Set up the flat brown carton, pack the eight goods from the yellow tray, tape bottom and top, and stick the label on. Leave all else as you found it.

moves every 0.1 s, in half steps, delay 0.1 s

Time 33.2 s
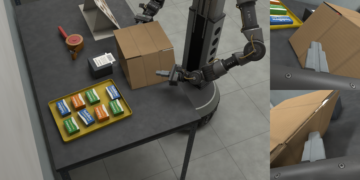C551 R504822630447519418419515556000e510789734 L532825548408519534532485594000e648773533

R518478446 L497500503
R517494450 L498498505
R518512457 L498498505
R512524465 L498500507
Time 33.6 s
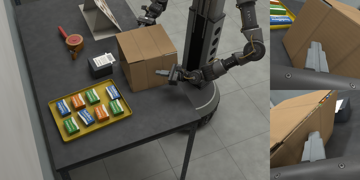C551 R507821620447519418419515556000e514793727 L531825549408519534532485594000e648773533

R510524470 L498500507
R501512476501498497500 L493496505
R494498479 L485490506501500497500
R479476480505498485500 L472472505508500486500
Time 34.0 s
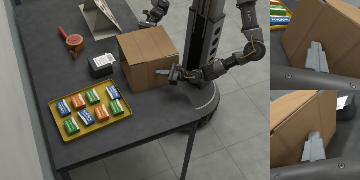C551 R508823616447519418419515556000e515795723 L531824548408520533531485594000e647773533

R469452480510498470500e448484494 L461450500513502472500
R457434484515498451500e419470495 L451430500519502454500
R451428491521498438500e388450494 L447426508522502440500
R456436498518496442500e380436495 L455436515521502443500
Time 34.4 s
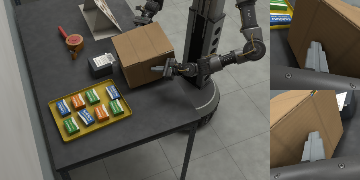C551 R500813614455541421426532559000e501790723 L523814547416540536524468592000e641764524

R468450502514496458500e385430497 L467454519516502457500
R477464502510496470500e388422498 L478468521512502470500
R482464503509494473500e380396495 L482468520511500474500
R483466500507494474500e367368489 L483468522511500474500
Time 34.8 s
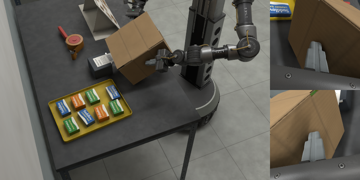C551 R494805615468557424434544561000e480775723 L518806549427557539513456589000e630757518

R481466501508494476500e369348482 L481470522511500474500
R476470505508494476500e386342476 L482472526510498477500
R475474508508492476500e412354478 L486472529510496477500
R475476508510490475500e439378485 L490472530510494477500
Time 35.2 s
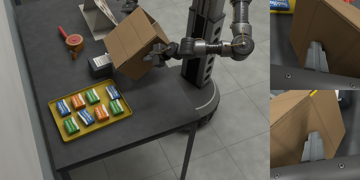C551 R489800616480565427439550561000e459747720 L515801551436566540503450586000e621752516

R477472507510490475500e460402492 L491468527512494476500
R470470505512486470500e472412500 L491468533515492473500
R456462508518480459500 L491458544522484462500
R442456512527472449500 L495454558530476450500e418456499
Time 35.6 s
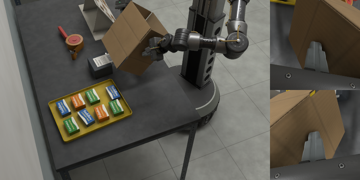C551 R483794618499573432444557561000e453729721 L514794556446573542486443581000e611746515

R441460514535468441500 L500458566537470445500
R449474513539466440500 L508472572540468444500
R463492510542466441500 L519494570543470445500e447484512
R482504509536470450500 L525506565540472453500e471492507
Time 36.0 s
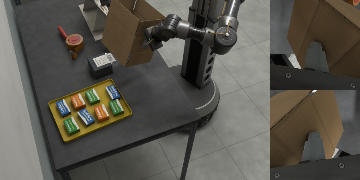C551 R472789622541580455454560565000e449717713 L516789568465579551448439560000e598741516

R508508510524478467500 L537512557527480470500e501510504
R522504513511486485500 L540506547516486485500
R523500510 L527500532
hold
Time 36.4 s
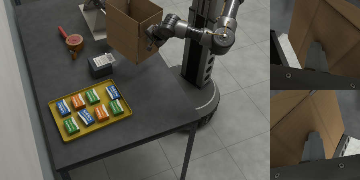C551 R473790625556577470455559567000e448716704 L523791575471577557434441546000e600742516

hold
hold
hold
hold
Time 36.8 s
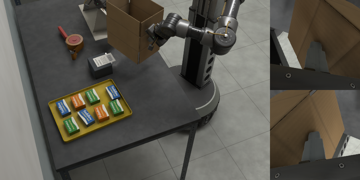C551 R473791625556577470455559567000e448716705 L523791576471577557434441546000e600743516

hold
hold
hold
B500500502
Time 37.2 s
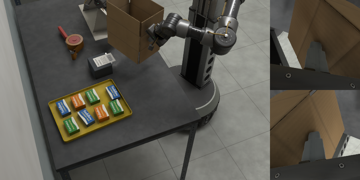C551 R473791625556577470455559567000e448716704 L523791576471577557434441546000e600743516

B501500504
B501500508
B501500511
B501500513
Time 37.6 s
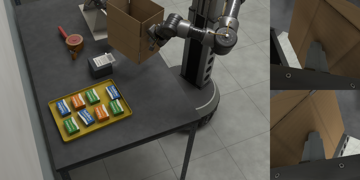C551 R474791622557577471454559566000e447716701 L525791574470577556433441545000e603743516

B502500514
B502500516
B502500517
B502500518
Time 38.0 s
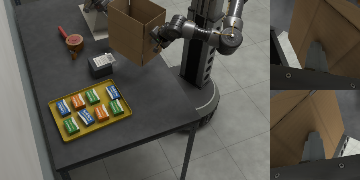C551 R475791616558577473451559564000e445716694 L528791570467577555431441542000e609743516

B502500518
B502500517
B502500516
B502500515
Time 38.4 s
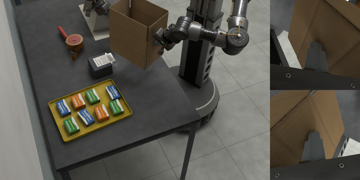C551 R477791610559577476448559561000e442716686 L532791566465577553429441538000e615743516

B501500513
B501500511
B501500509
B501500507
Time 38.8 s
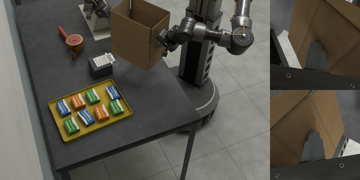C551 R478791605560577478446559560000e441716680 L535791564463577552428441536000e620743516

hold
B500500502
B500500502
B501500505
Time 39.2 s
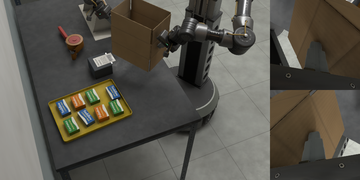C551 R478791604560577479445559559000e441716679 L535791563462577552427441535000e621743516

B501500508
B501500511
B501500513
B502500514
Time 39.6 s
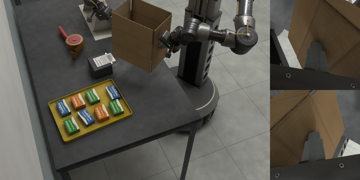C551 R480791600561577480443559558000e440716674 L538791561461577551426441533000e625743517

B502500515
B502500517
B502500518
B502500518
